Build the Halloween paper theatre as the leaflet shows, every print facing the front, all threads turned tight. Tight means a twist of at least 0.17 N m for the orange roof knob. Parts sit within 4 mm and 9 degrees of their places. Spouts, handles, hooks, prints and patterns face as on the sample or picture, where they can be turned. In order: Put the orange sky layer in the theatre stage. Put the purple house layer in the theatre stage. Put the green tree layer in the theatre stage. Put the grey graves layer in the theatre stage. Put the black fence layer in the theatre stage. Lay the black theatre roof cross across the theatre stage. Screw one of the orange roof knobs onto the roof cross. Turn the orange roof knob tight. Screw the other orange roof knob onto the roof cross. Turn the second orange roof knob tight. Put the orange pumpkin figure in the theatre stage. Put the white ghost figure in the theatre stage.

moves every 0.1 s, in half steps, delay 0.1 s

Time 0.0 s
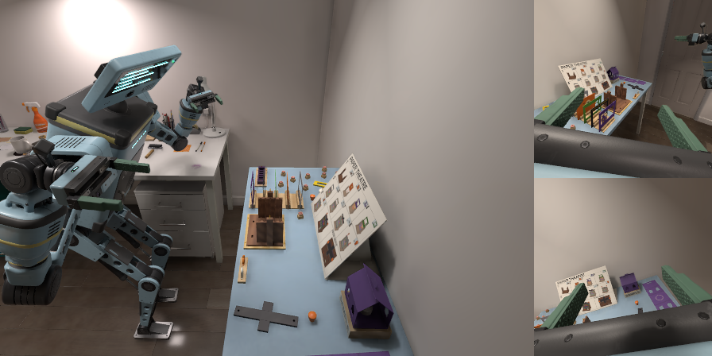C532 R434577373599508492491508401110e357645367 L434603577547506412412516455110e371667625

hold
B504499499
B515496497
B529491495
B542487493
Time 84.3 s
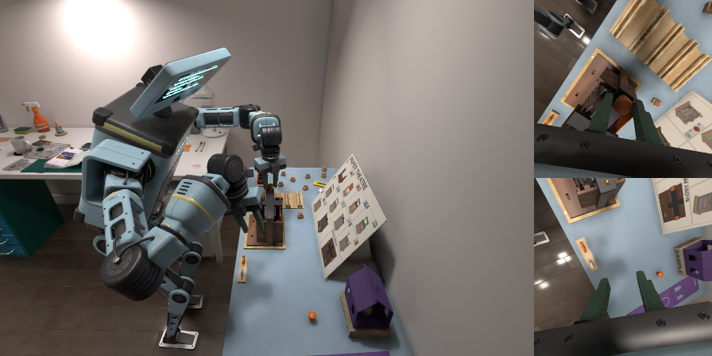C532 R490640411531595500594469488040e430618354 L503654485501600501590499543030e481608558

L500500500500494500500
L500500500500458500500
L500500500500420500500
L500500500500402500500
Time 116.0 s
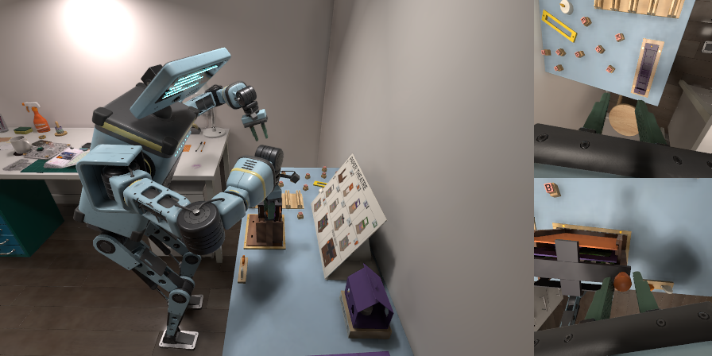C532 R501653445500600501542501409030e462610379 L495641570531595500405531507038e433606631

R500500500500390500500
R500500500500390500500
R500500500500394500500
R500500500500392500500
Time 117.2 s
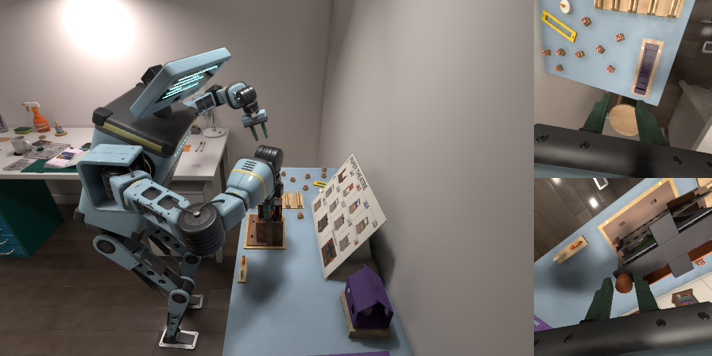C532 R501653445500600501524499597030e462612379 L495641570531595500405531507038e433606631

R502500499500392500500
R500500500498392501500
R500500500500400500500
R500500500500436500500
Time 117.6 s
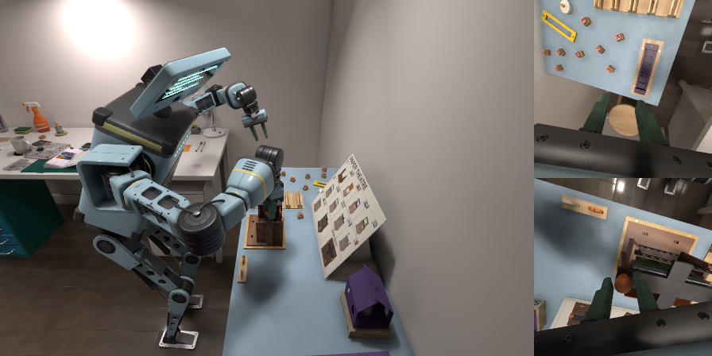C532 R501653445499600501446499584030e462612379 L495641570531595500405531507038e433606631

hold
R500500500
R500500500500500500488
hold
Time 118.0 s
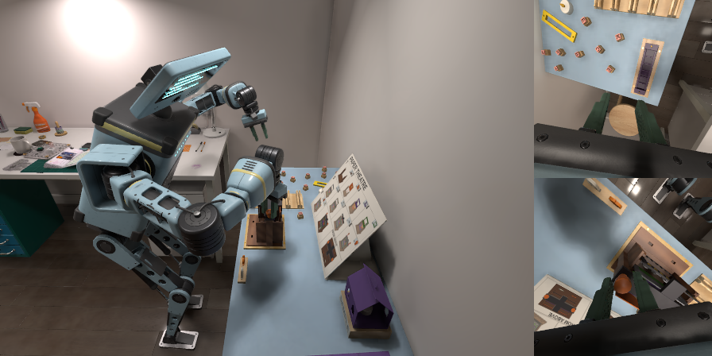C532 R501653445500600501424499565030e462612379 L495641570531595500405531507038e433606631

hold
hold
R498500501500508500495
R498500501500544500500
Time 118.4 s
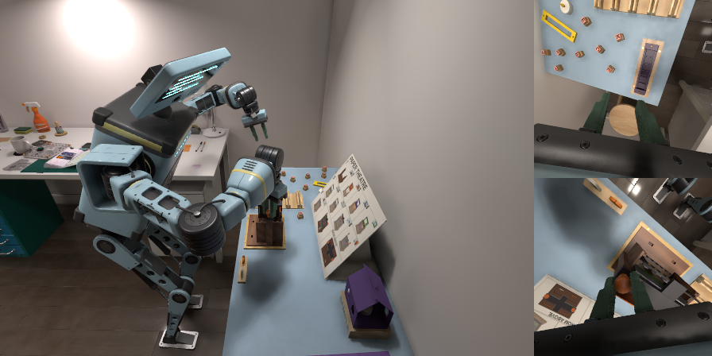C532 R501653445500600501425499566022e462612379 L495641570531595500405531507038e433606631

R500500500500584500500e499494498
R500500500500602500500
R500500500500606500500
R500500500500606500500
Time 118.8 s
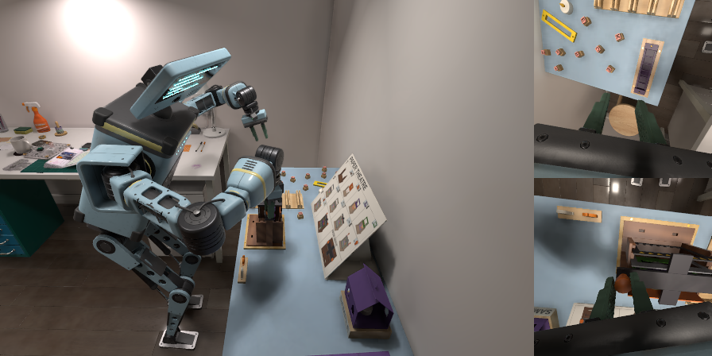C532 R501653445499600501477499597022e462611379 L495641570531595500405531507038e433606631

R499500498500606500500
R499500498500604500500e500494500
R499500498500606500500
R499500498500606500500
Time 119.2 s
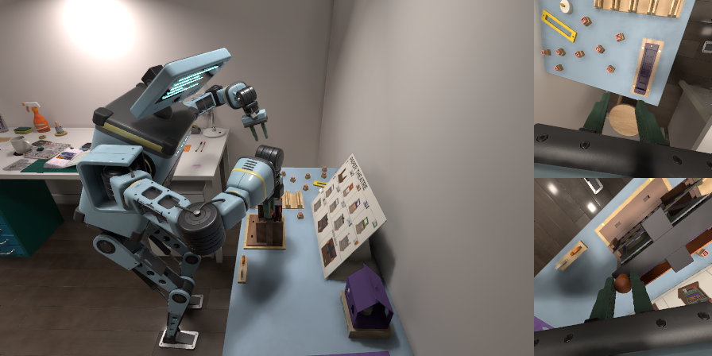C532 R501653446500600501554499584022e462611379 L495641570531595500405531507038e433606631

R499500498500606500500
R499500498498604501500
R499500496498606501500e500492500
R499500496498606501500
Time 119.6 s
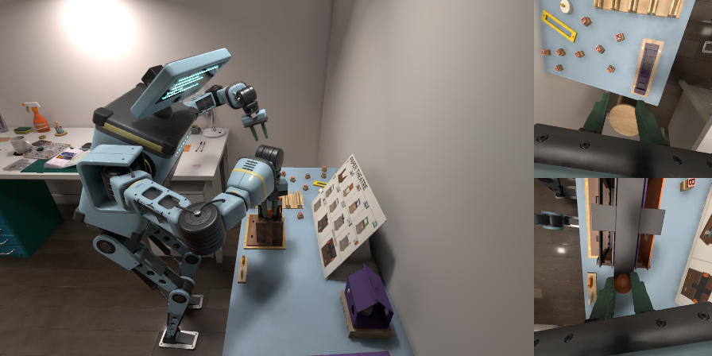C532 R501653446500600501598500520022e462611379 L495641570531595500405531507038e433606631

R499500496498606501500
R497500497500606500500
R497500497500606500500
R497500497498606501500e500494500
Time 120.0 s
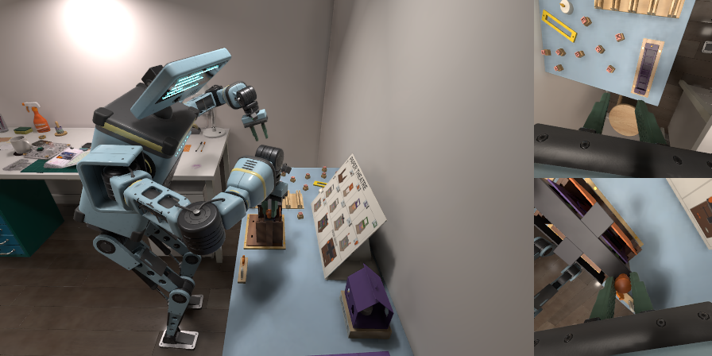C532 R501653445500600501582500443022e462611379 L495641570531595500405531507038e433606631

R497502499499606503500
R497502499499606503500
R497502499501598502500
R497502497500560500500
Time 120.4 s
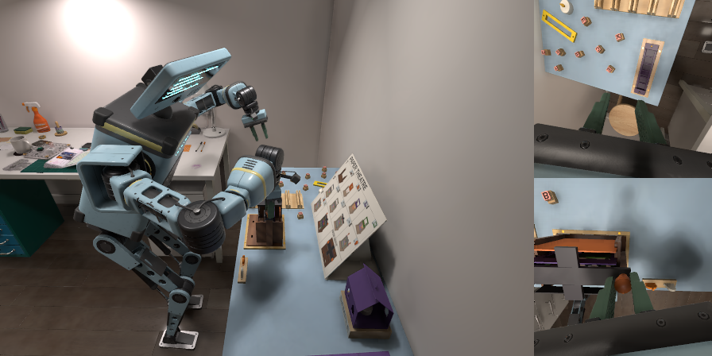C532 R501653445500600501516501401022e462610379 L495641570531595500405531507038e433606631

R497502499500522500500
hold
R497502499
R497502499501506502500
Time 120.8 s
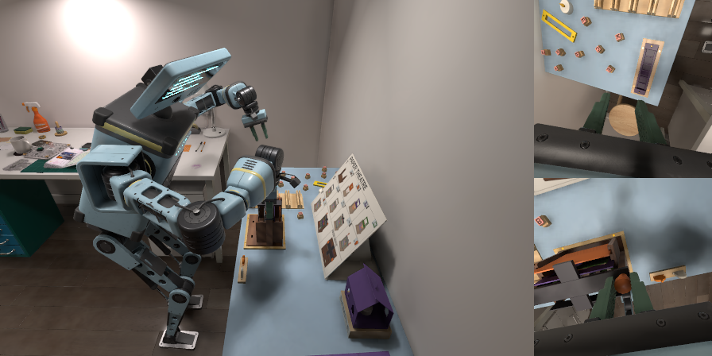C532 R501653445500600501498501400022e462610379 L495641570531595500405531507038e433606631

R497502499501538502500e500494500
R497502499500570500500
R496502500500586500500
R496502500501592502500
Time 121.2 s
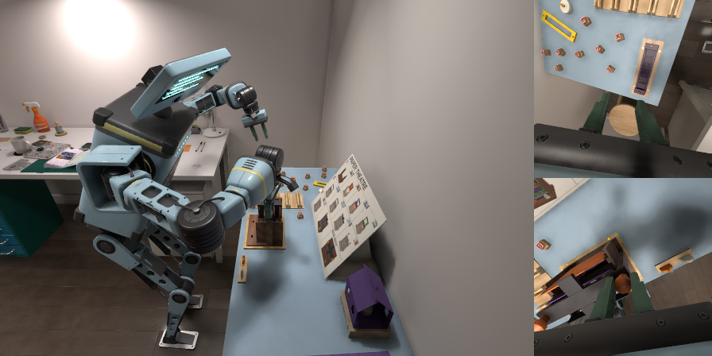C532 R501653445500600501462501407022e462610379 L495641570531595500405531507038e433606631

R497502499501592502500
R498502501501590502500e501494502
R498502501501590502500
R496500501500592500500
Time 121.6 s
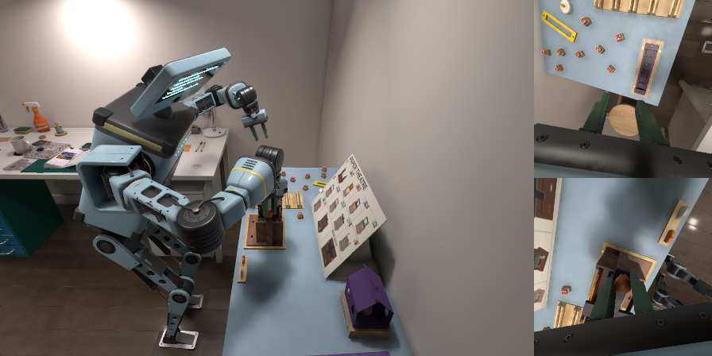C532 R501653445500600501412500453022e462609379 L495640570531595500405531507038e433606631

R496500501500592500500
R498500501501588502500
R498500501501554502500
R498500501500520500500
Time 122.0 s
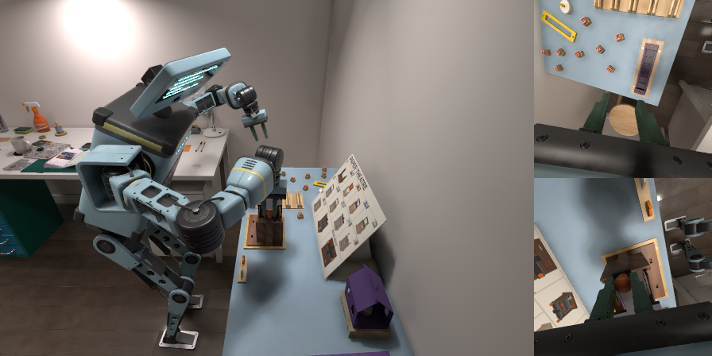C532 R501653445500600501401500514023e461609379 L495641570531595500405531507038e433606631

hold
hold
R498500501498502501510
R498500501498502501508
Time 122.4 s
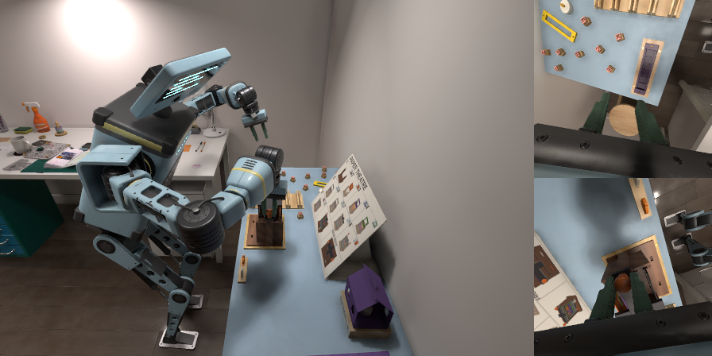C532 R501653445500600501402500518024e462609379 L495641570531595500405531507038e433606631

R500500500
hold
R500500500502492499500
R500500500502456499500
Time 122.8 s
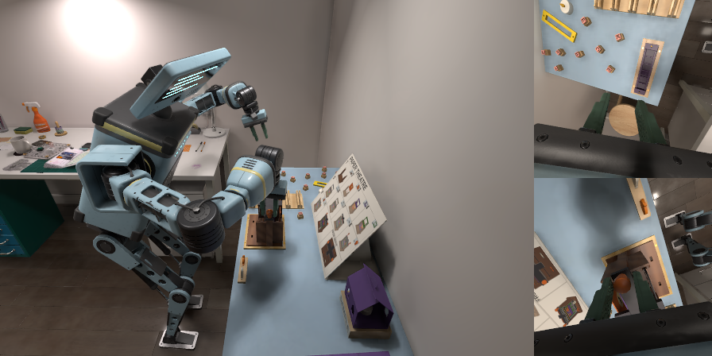C532 R501654445500600500402500518030e462609379 L495641570531595500405531507038e433606631

R500500500500418500500e500496500
R500500500498400501500
R500500500500398500500
R500500500500396500500
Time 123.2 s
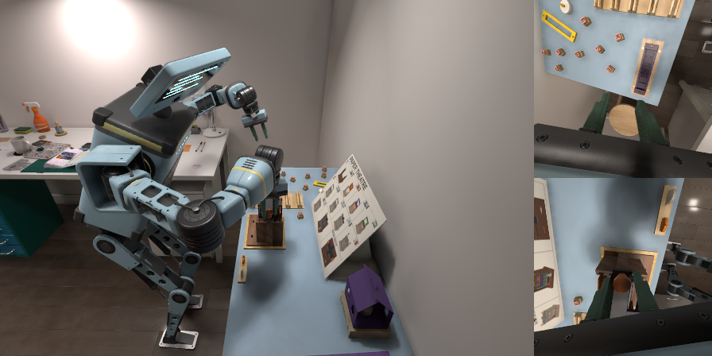C532 R501653445500600500409500458030e462609379 L495641570531595500405531507038e433606631

R500500500500396500500
R500500500500396500500
R500500500500398500500
R500500500500398500500e500496500
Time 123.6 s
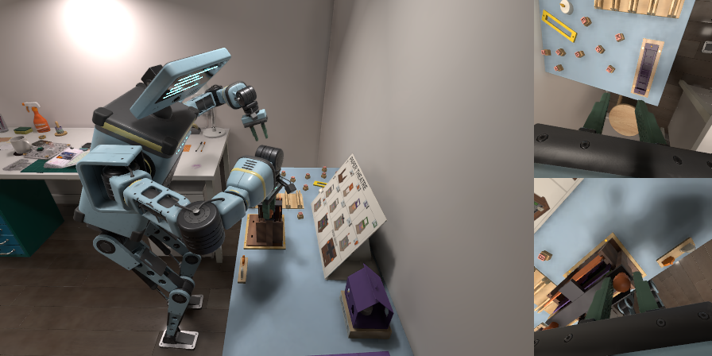C532 R501653445500600501465501406030e462610379 L495641570531595500405531507038e433606631

R500500500500396500500
R500500500500396500500
R500500500500398500500
R500500500500396500500
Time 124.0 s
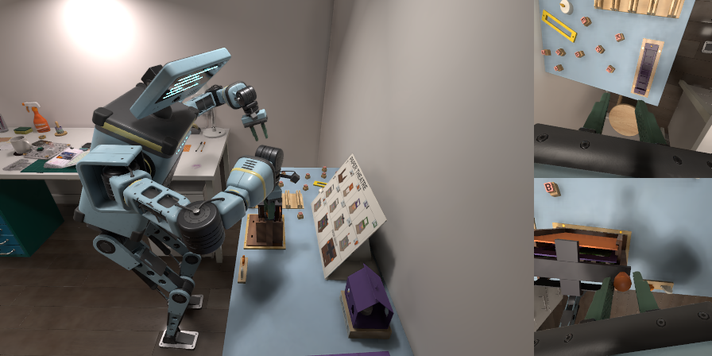C532 R501654445500600501542501409030e462610379 L495641570531595500405531507038e433606631

R500500500500396500500
R500500500500396500500e500496500
R500500500500404500500
R500500500500440500500
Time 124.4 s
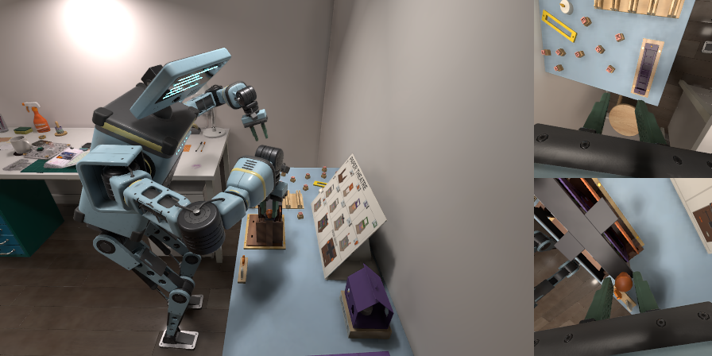C532 R501653445500600501594500465030e462610379 L495641570531595500405531507038e433606631

hold
hold
R500500500500500500488
hold
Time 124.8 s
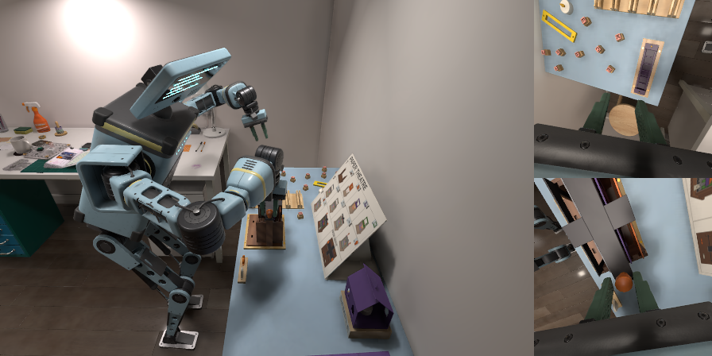C532 R501654445500600501598500482030e462610379 L495641570531595500405531507038e433606631

hold
hold
R498500501500508500500
R498500501500544500495
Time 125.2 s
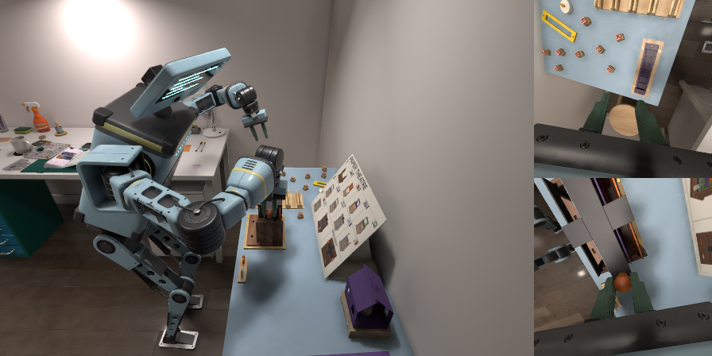C532 R501653445500600501598500481022e462610379 L495641570531595500405531507038e433606631

R499500498500582500500
R499500498500600500500
R497500499500604500500e500494500
R498500501500604500500
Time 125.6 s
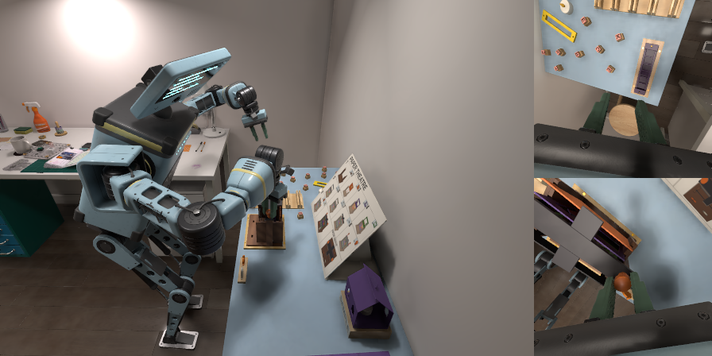C532 R501653445500600501571500430023e462611379 L495641570531595500405531507038e433606631

R500500500500604500500
R500500500500604500500
R502502499500604500500
R502502499500604500500e500494500
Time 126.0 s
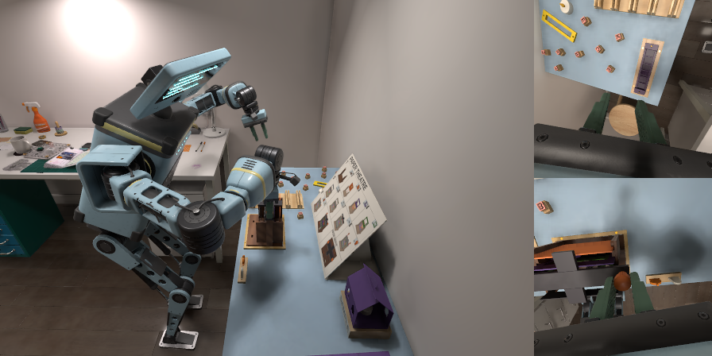C532 R500653445500600501503501400023e462610379 L494641570531595500405531507038e433606631

R501502497500598500500
R501502497500562500500
hold
R500502496498506501500
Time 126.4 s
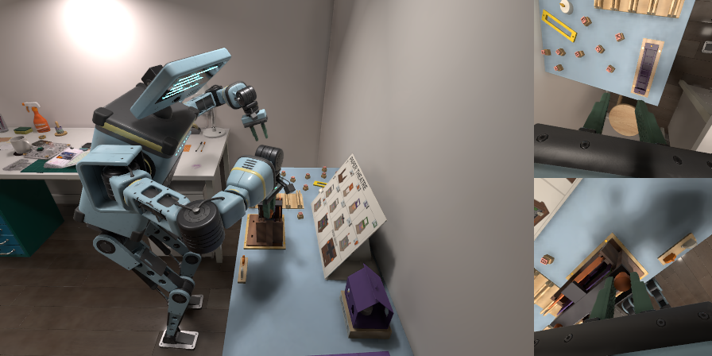C532 R501653446500600501451501413023e462610379 L495641570531595500405531507038e433606631

hold
hold
R500502496500502500515
hold
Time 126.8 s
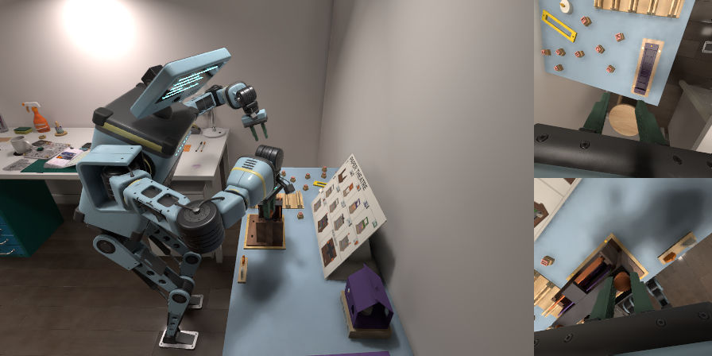C532 R501653446500600501450501413023e462610379 L495641570531595500405531507038e433606631

hold
hold
R499498503
hold
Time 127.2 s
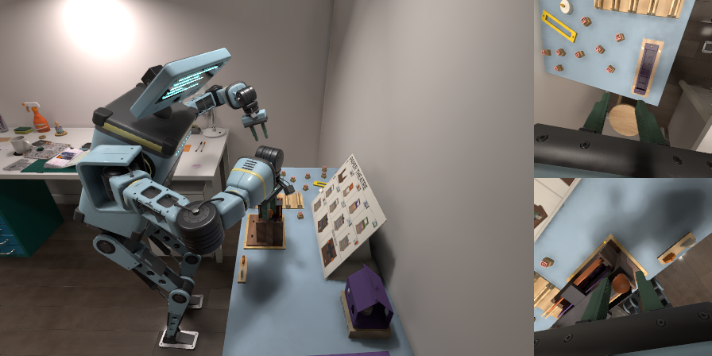C532 R501654445500600501449501414037e461610378 L495641570531595500405531507038e433606631

R500500500
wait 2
R500482500
R499464498500498500500
R498458494499482498500
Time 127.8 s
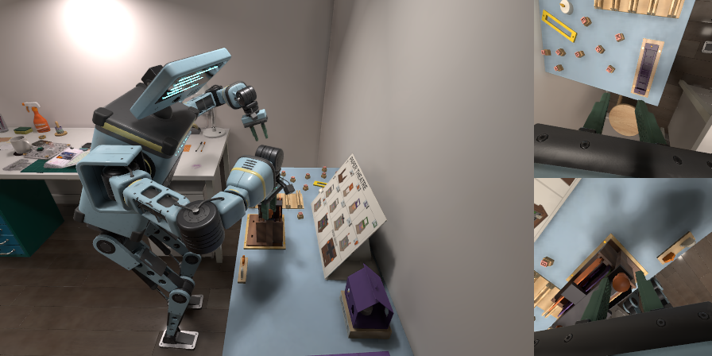C532 R501652445500600501449501414037e462609379 L495641570531595500405531507038e433606631

R496462489500462496500
R496468484502436493500
R495476481498416490509
R495482476497408488500
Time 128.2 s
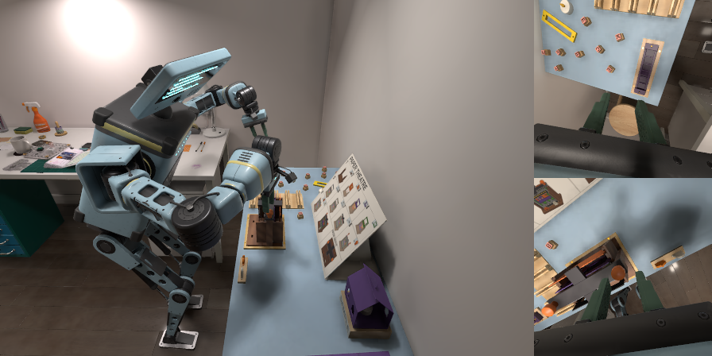C532 R500644443503600502476502403037e460606377 L495641570531595500405531507038e433606631

R492486473495406487500e470494467
R490490469492404486500
R491494471490404487500
R491500471489404487500
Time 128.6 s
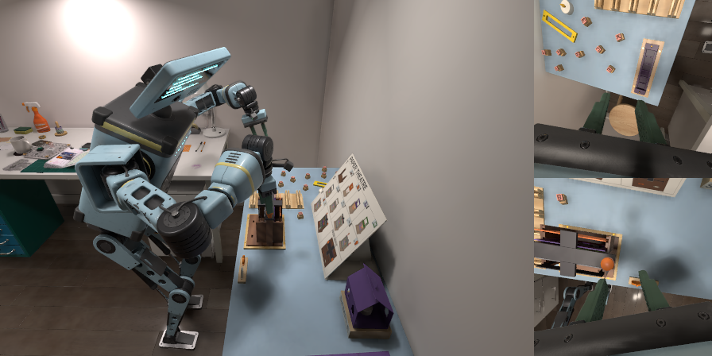C532 R498640436513599504553496416046e452606369 L495641570531595500405531507038e432606631

R492500469488406485500
R492498469485404484500
R490500469483406485500
R490500469481406484500
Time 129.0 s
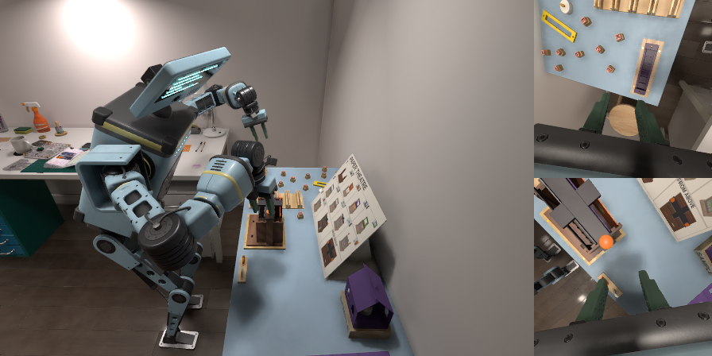C532 R496640430521598506594481473046e444607362 L495641570531595500405531507038e432606631

R490498469479406485500e459500471
R490498469476408484500e457498472
R490500469476408482500e453496473
R491498471474408482500
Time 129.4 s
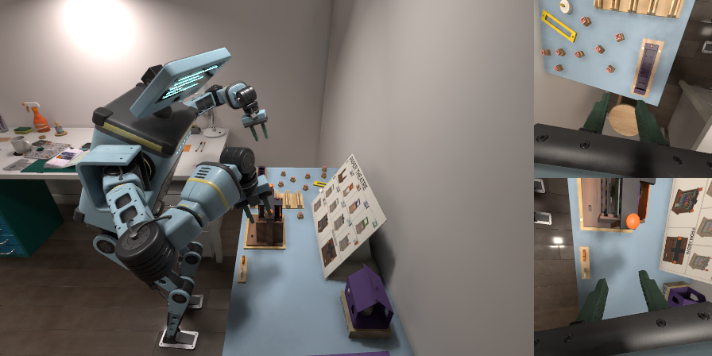C532 R494640424528596508589471535046e437608357 L495641570531595500405531507038e433606631

R490498469471410481500
R490500469469412482500
R490500469469418482500
R491500471478442487500
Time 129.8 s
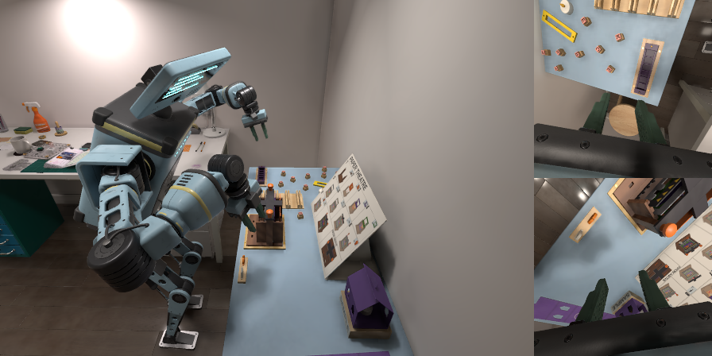C532 R492640417536593510541475588046e427608352 L495641570531595500405531507038e433606631

R492500475486466492500
R494500485495484498500
hold
hold
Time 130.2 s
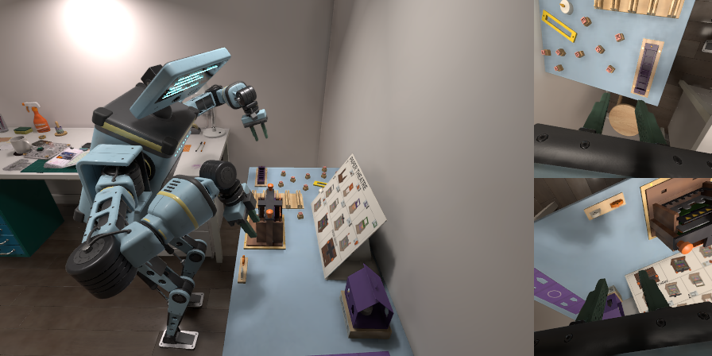C532 R490640412540591511510484598046e419608349 L495641570531595500405531507038e432606631

hold
B499500495
B496500482
B491500465
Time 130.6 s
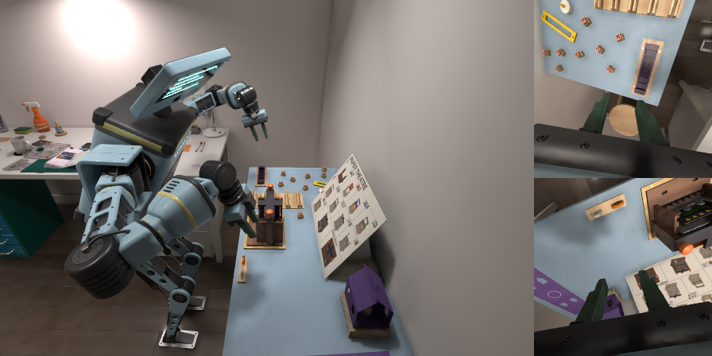C532 R490640412539591511511484598046e418608349 L495641569531595499405531507038e433606630

B487500450
R497498499 B486500441
B486500440
B487500447
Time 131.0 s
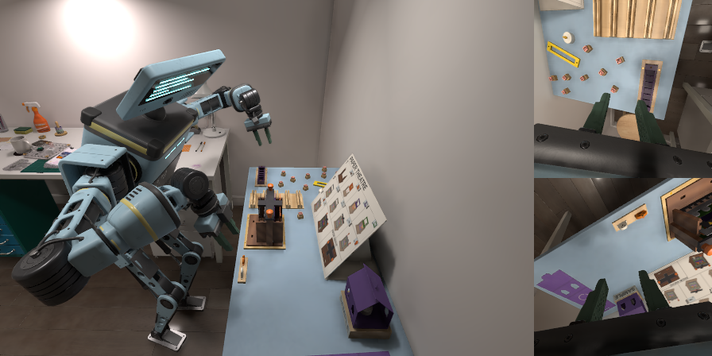C532 R472640397541591505524484596046e393608345 L499640553531595495407531521038e447606622

B490500459
B495500477
hold
hold
